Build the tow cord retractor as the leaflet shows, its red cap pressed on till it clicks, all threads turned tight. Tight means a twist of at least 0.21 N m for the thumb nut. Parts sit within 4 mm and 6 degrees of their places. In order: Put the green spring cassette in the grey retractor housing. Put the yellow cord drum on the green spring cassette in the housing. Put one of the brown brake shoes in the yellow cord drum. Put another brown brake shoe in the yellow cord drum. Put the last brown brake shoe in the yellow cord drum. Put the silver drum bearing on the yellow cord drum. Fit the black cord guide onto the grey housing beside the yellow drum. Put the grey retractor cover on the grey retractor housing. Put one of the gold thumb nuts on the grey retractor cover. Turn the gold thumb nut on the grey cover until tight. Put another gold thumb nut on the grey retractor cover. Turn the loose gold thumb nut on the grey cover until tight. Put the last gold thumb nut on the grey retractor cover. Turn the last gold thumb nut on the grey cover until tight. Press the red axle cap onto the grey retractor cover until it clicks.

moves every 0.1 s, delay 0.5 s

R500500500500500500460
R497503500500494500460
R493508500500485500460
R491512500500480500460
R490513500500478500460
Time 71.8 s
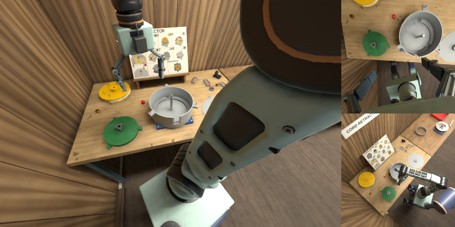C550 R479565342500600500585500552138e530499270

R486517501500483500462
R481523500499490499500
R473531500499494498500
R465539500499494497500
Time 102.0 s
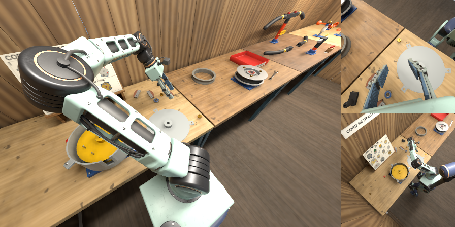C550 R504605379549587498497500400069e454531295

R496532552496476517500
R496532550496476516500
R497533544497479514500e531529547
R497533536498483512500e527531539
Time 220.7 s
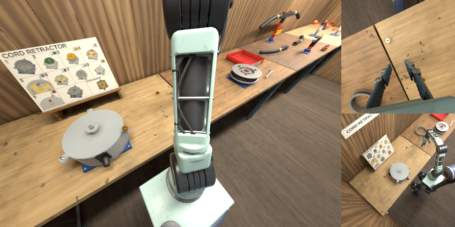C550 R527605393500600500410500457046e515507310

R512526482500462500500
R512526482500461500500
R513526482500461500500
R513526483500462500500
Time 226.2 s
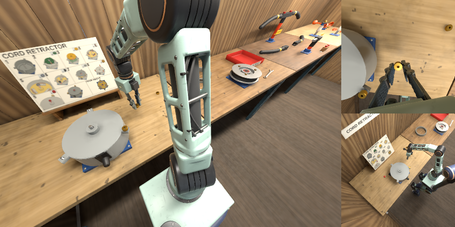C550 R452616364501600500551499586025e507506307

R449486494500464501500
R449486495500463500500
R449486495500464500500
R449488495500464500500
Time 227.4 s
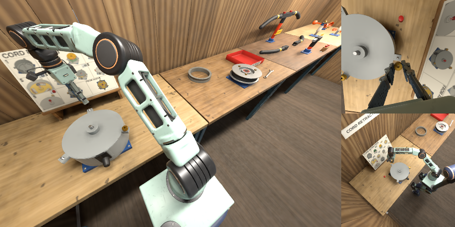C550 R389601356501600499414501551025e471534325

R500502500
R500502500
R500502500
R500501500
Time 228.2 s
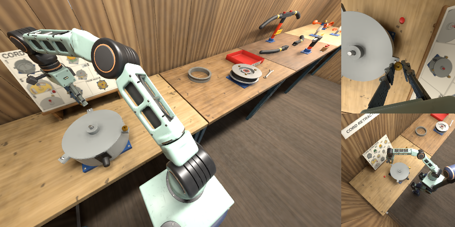C550 R387605356500600500412500547025e470536326

R506518496
R506518497
R504513498
R502509499
R500507500
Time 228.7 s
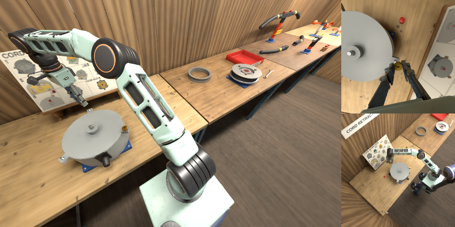C550 R387605356500600500412500547025e470536326

R500506500
R500506500
hold
hold
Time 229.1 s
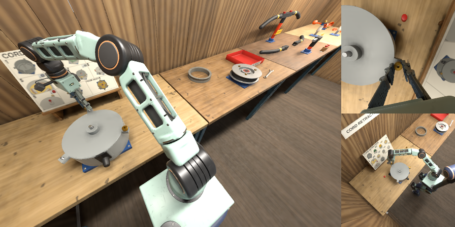C550 R389612355500600500412500547025e473534327

R500502501500523501500
R500502501500546501500
R500502501500555500500e497496493
R500502501500556500500
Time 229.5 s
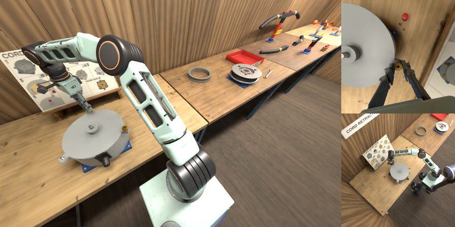C550 R389615355500600500412500547025e473535327

R500502500500556500500
R500502500500556500500
R500502500500557500500
R500502500500557500500
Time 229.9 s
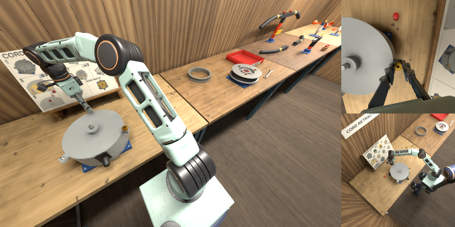C550 R389615355500600499432500573025e472534326

R500502500500556500500
R500502500500556500500
R500502499500556500500
R500502499500556500500e496498493
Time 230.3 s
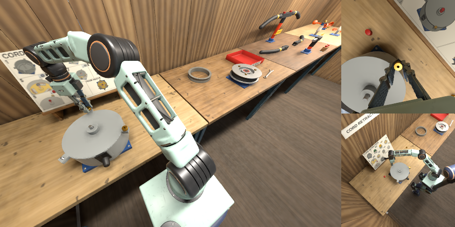C550 R389615355500600499507501600025e470532322

R500502499500557500500
R499502499500556500500
R499502499500556500500
R499502499500556500500
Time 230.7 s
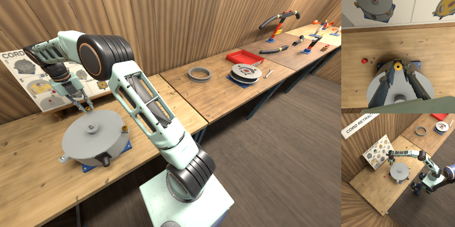C550 R389615355500600499579501561025e468530318

R499501499500555500500
R499501499500556500500
R499501499500557500500
R499501499500553500500
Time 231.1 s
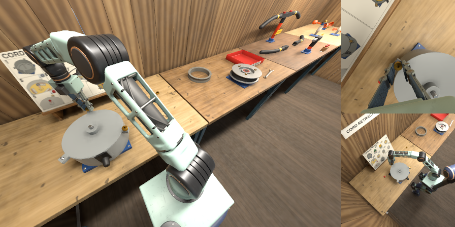C550 R389615355500600500598500482025e466529314

R499501499500533500500
hold
hold
hold
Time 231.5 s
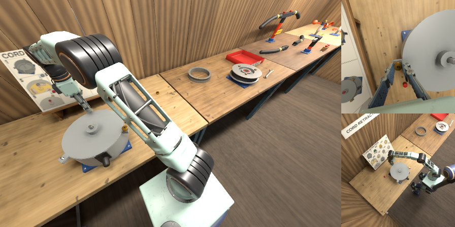C550 R390615355500600500554500416025e463529310

R499501499500476500521
R499501499500451500500
R499501499500441500500
R500500500500442500500e509500513
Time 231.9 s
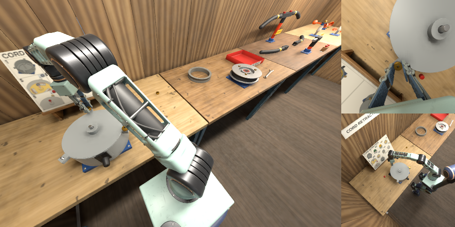C550 R390615355500600500507500400025e462529307

R500500501500442500500
R500500501500442500500
R500500500500441500500
R501500500499442500500
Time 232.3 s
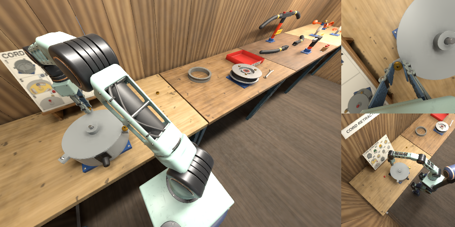C550 R389615354500600500541500409032e463529309

R501500501499441500500
R500500500500441500500
R500500499500441500500
R500500500500441500500
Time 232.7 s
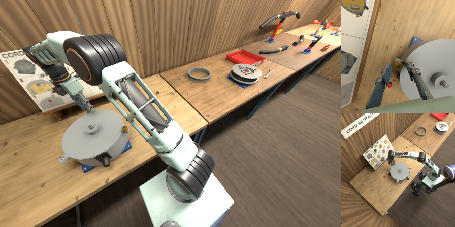C550 R389615355500600500596500473046e466529313

R500500501500441500500
R500500500500441500500
R500500500500441500500e506505512
R501501500500442500500
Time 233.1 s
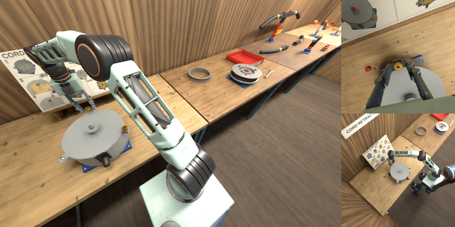C550 R389615355500600499582501557046e468530318

R501500500500442500500
R500500500501442500500
R500500500501442500500
R500501500500441500500
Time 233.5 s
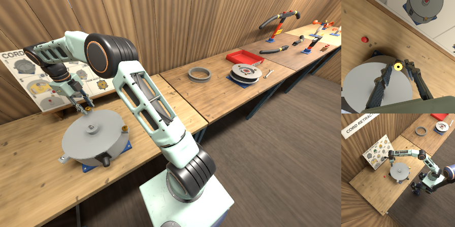C550 R389615355500600499508501600046e470531322

R500500500500441499500e504510512
R500500500500445499472
R500500500500466500500
hold
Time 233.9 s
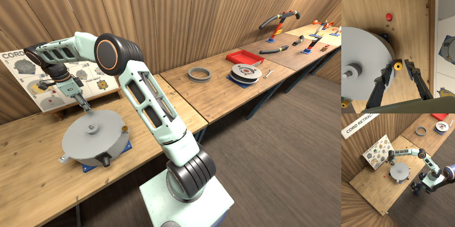C550 R390615355500600500429500570046e473534326

hold
hold
R501500501500500500500
R501500501500504500500
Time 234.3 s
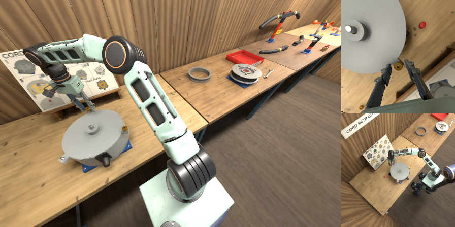C550 R390615354500600500400500492044e474537331

R501500501500525500504
R501500500500548500500
R501500500500559500500
R501500500500560500500
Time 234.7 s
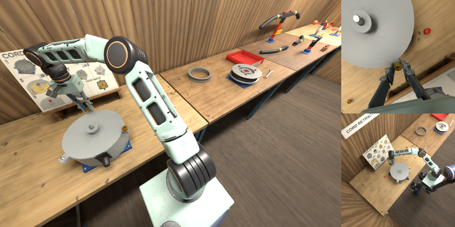C550 R390615354500600500402499482025e475537331

R501500500500562500500
R501500500500561500500
R501500500500561500500
R501500500500561500500e496496492
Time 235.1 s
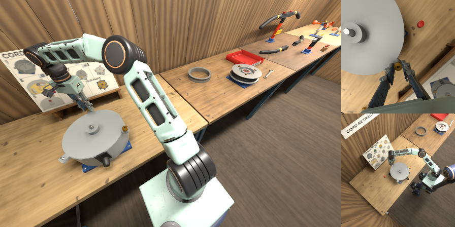C550 R390615354500600500402500517025e474536329

R501500500500561500500
R501500500500561500500
R501500499500561500500
R501500499500561500500
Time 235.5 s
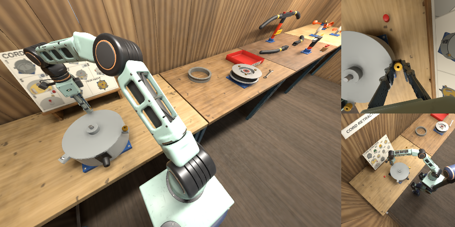C550 R390615355500600500452500588025e472533324

R501500499500562500500
R501500499500562500500
R501500499500561500500
R501500499500561500500
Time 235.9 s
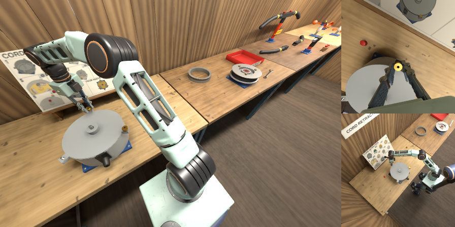C550 R390615355500600500538500592025e470531321

R501500499500561500500
R500500499500562501500
R500500499500561500500e497499492
R500500499500560500500
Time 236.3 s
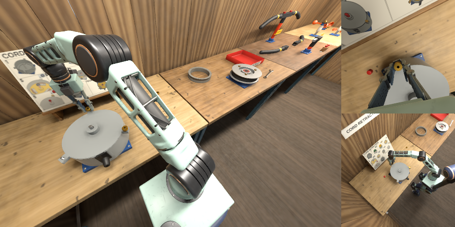C550 R390616355500600500596500527025e467529316

R500500499500561500500
R500500499500557500500
R500500499500535500500
hold
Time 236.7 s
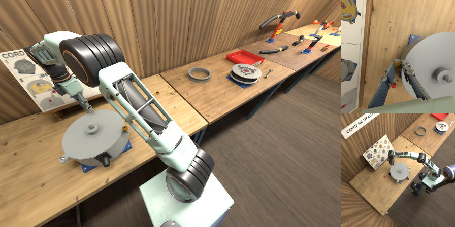C550 R390616355500600500581500441025e465529311

hold
R500499499500500500500
hold
R500499499500496500521
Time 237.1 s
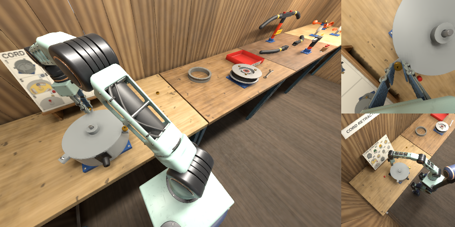C550 R390616355500600500506500400025e462529308

R500499499500475500500
R500499499500452500500
R500500501500442500500
R500501501500440500500
R500500500500440500500
